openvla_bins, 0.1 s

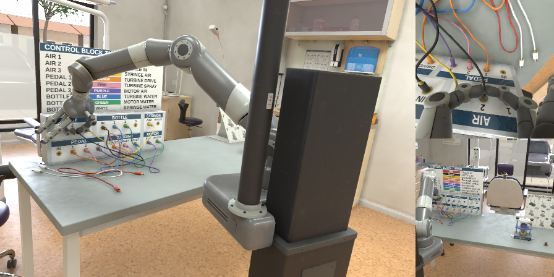R -530 -21 1186, -34 77 53, -68 18 -71, 0, tips 0 -14 157, 30 126 155, 0 9 159, -30 126 156. Base. Camera 1283, 10 -97 -24

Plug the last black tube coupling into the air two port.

128 128 128 128 128 128 0 128 120 132 128 127 129 128 136 133 128 127 129 128 128 128
